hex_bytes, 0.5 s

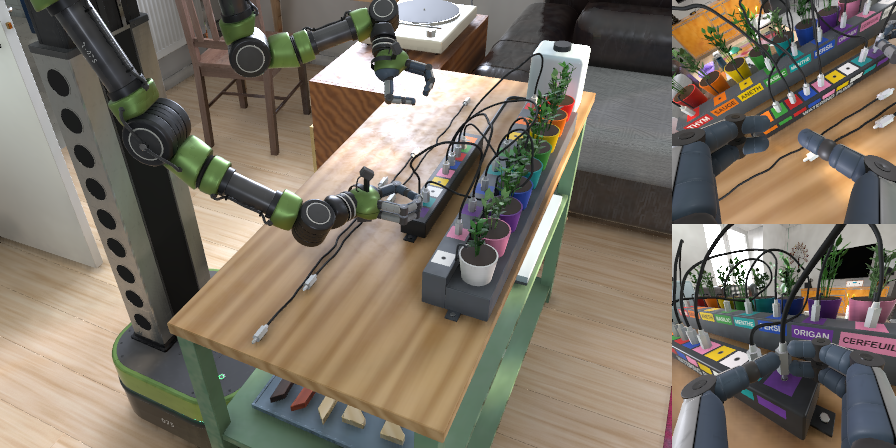R 129 758 1062, 100 4 3, 3 -4 -100, 7, tips 0 -12 129, 12 12 131, -12 12 131. L 163 681 1372, 60 54 -59, -80 35 -49, 27, tips 0 22 130, 12 -22 131, -12 -22 131. Base. Camera 1627, -4 61 79, 100 6 0

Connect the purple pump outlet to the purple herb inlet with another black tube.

7B87FA7F9800800800FFF8008008008007F37FC8007E67F1800800800800800800C87800800800800800800800800800800800800
